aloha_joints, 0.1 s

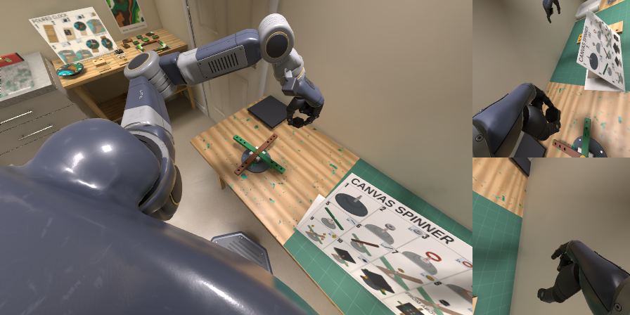R joints 64 81 -50 54 80 -79 -68, 584 -539 332, 27 -30 -92, 75 66 0, 47, tips 15 5 124, 14 89 125, 6 44 74, -10 40 66, -21 39 59. L joints 43 91 -72 97 96 -70 -3, 486 78 331, -1 0 -100, -53 85 0, 17, tips 15 -25 124, 15 -68 125, 6 -45 62, -10 -43 56, -22 -42 51. Torso joints 629. Base. Head 34 57. Camera 92 39 676, 44 30 -84, 56 -83 0
[0.750, 1.597, -1.260, 1.693, 1.673, -1.230, -0.053, 0.18, 0.015, -0.025, 0.124, 0.015, -0.068, 0.125, 0.006, -0.045, 0.062, -0.010, -0.043, 0.056, -0.022, -0.042, 0.051, 1.118, 1.420, -0.868, 0.940, 1.395, -1.373, -1.182, 0.49, 0.015, 0.005, 0.124, 0.014, 0.089, 0.125, 0.006, 0.044, 0.074, -0.010, 0.040, 0.066, -0.021, 0.039, 0.059, 0.629, 0.000, 0.000, 0.000, 0.596, 1.000]

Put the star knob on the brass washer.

[0.760, 1.588, -1.267, 1.702, 1.661, -1.223, -0.043, 0.02, 0.018, -0.052, 0.115, 0.019, -0.043, 0.116, 0.007, -0.045, 0.062, -0.010, -0.043, 0.056, -0.021, -0.042, 0.051, 1.119, 1.420, -0.868, 0.941, 1.394, -1.374, -1.181, 0.49, 0.015, 0.005, 0.124, 0.015, 0.088, 0.125, 0.006, 0.044, 0.074, -0.010, 0.040, 0.065, -0.021, 0.039, 0.059, 0.629, 0.000, 0.000, 0.000, 0.595, 1.000]
